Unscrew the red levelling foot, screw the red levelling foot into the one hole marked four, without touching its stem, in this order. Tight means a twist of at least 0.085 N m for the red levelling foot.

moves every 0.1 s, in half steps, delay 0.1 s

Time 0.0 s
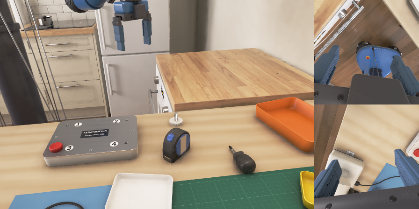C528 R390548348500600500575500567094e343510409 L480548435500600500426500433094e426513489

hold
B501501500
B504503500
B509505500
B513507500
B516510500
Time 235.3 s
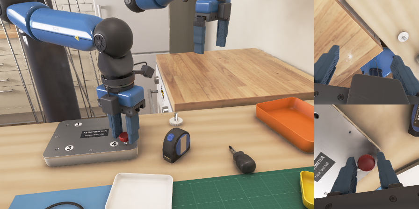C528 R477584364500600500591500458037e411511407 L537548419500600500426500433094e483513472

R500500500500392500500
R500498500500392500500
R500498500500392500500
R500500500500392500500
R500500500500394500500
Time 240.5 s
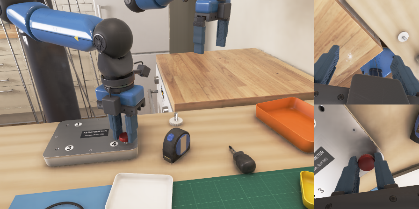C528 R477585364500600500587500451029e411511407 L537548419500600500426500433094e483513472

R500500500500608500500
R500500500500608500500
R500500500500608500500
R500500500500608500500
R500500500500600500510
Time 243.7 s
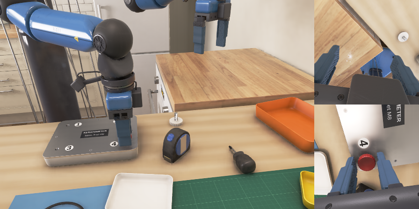C528 R477585364500600500481500598037e411511406 L537548419500600500426500433094e483513472

R500500500500394500500
R498498500500392500500
R500498500500392500500
R500500500500392500500
R500500500500392498500
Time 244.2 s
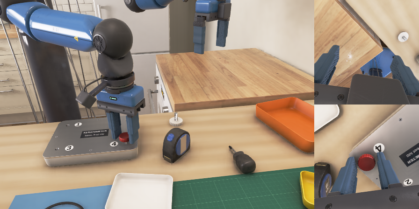C528 R477585364500600500406500533037e411511406 L537548419500600500426500433094e483513472

R500500500500392498495
R498500500500392500500
R498498502500400500495
R500498502500438500500
R500500500
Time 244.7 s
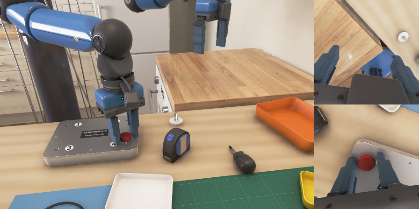C528 R477585364500600500423500437037e411511407 L537548419500600500426500433094e483513472

hold
hold
hold
R500500500500500500495
hold
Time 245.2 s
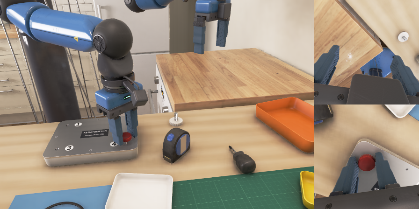C528 R477585364500600500428500430032e411511406 L537548419500600500426500433094e483513472

R500500500500500500495
hold
R500500500500500500495
R500500500500508500500
R500500500500546500504
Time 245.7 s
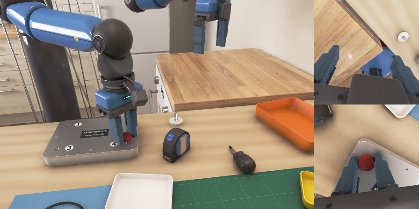C528 R477585364500600500428500431029e411511406 L537548419500600500426500433094e483513472

R500500500500586500500
R500500500500604500500
R500500500500608500500
R500500500500608500500
R500500500500608500500
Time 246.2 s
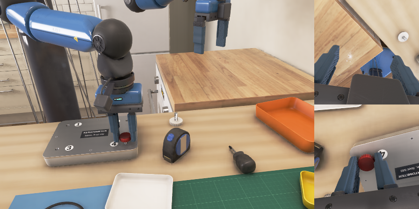C528 R477585364500600500400500510029e411511406 L537548419500600500426500433094e483513472

R500500500500608500500
R500500500500608500500
R500500500500608500500
R500500500500608500500
R500500500500608500500
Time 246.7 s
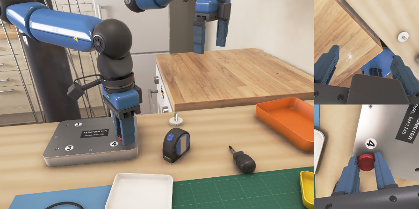C528 R477585364500600500459500591029e411511407 L537548419500600500426500433094e483513472

R500500500500608500500
R500500500500608500500
R500500500500608500500
R500500500500608500500
R500500500500608500500
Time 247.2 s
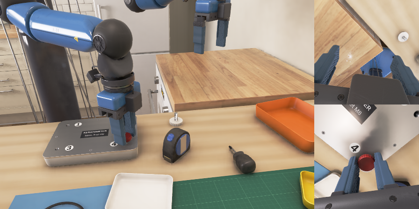C528 R477585364500600500558500581029e411511407 L537548419500600500426500433094e483513472

R500500500500608500500
R500500500500608500500
R500500500500608500500
R500500500500608500500
R500500500500608500500
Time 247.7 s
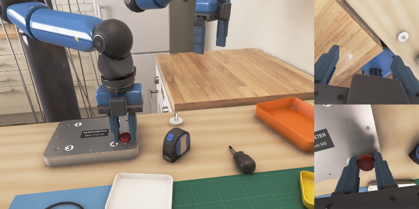C528 R477585364500600500600500490029e411511407 L537548419500600500426500433094e483513472

R500500500500606500500
R500500500500608500500
R500500500500608500500
R500500500500608500500
R500500500500608500500
